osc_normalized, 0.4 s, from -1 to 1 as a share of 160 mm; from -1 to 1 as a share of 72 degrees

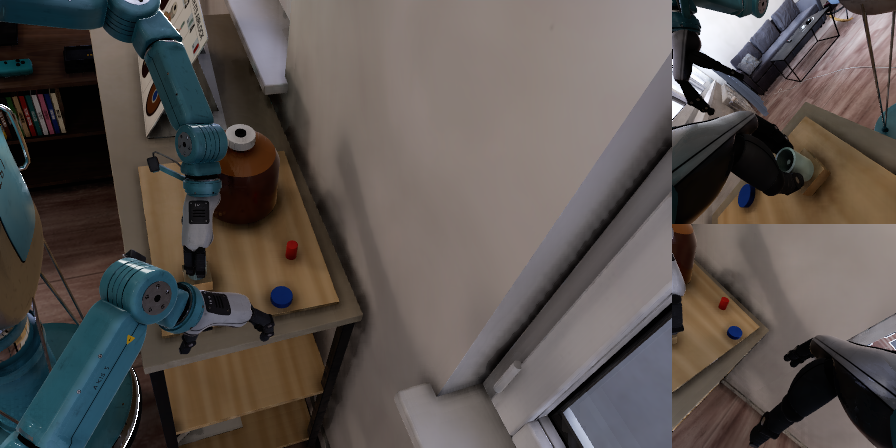R 402 -296 169, 0 0 -100, 100 0 0, 96, tips 15 -12 123, 21 106 124, 4 106 125. L 400 -77 81, 0 0 -100, 21 98 0, 32, tips 15 -21 125, 24 -68 126, 6 -67 126. Camera 311 -713 955, 32 57 -76, 93 -34 14

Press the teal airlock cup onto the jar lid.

[0.000, 0.000, 0.000, 0.000, 0.000, 0.000, -1.00, 0.000, 0.000, 0.000, 0.000, 0.000, 0.000, 0.000, 0.000, 0.000, -0.002, -0.001, 0.069, 0.000, 0.000, 0.000, 0.73, 0.017, -0.141, -0.055, -0.012, 0.071, -0.030, -0.006, 0.082, -0.039]
